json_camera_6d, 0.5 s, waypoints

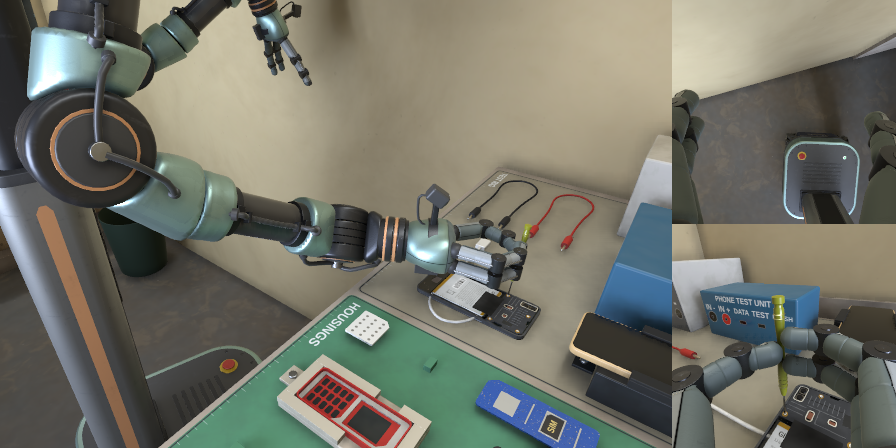R 237 36 564, 98 10 -14, -17 50 -85, 0, tips 0 -10 130, 12 6 131, -12 6 131. L -107 -361 1070, 31 69 65, 55 43 -72, 126, tips 0 75 145, 12 -74 147, -12 -74 147. Base. Camera 398, 0 -86 -51
{"right": {"position": [0.237, 0.036, 0.564], "rotation": [0.013, -0.862, -0.507, -0.173, 0.497, -0.850], "gripper": 0.000, "thumb": [0.000, -0.010, 0.130], "index": [0.012, 0.006, 0.131], "middle": [-0.012, 0.006, 0.131]}, "left": {"position": [-0.107, -0.361, 1.070], "rotation": [0.780, -0.576, 0.247, 0.547, 0.433, -0.716], "gripper": 0.126, "thumb": [0.000, 0.075, 0.145], "index": [0.012, -0.074, 0.147], "middle": [-0.012, -0.074, 0.147]}, "base": [0.000, 0.000, 0.000]}

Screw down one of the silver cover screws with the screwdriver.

{"right": {"position": [0.235, 0.037, 0.564], "rotation": [0.021, -0.857, -0.514, -0.513, 0.432, -0.741], "gripper": 0.000, "thumb": [0.000, 0.009, 0.115], "index": [0.012, -0.009, 0.121], "middle": [-0.012, -0.011, 0.118]}, "left": {"position": [-0.107, -0.361, 1.071], "rotation": [0.780, -0.575, 0.247, 0.547, 0.434, -0.716], "gripper": 0.126, "thumb": [0.000, 0.075, 0.145], "index": [0.012, -0.074, 0.147], "middle": [-0.012, -0.074, 0.147]}, "base": [0.000, 0.000, 0.000]}
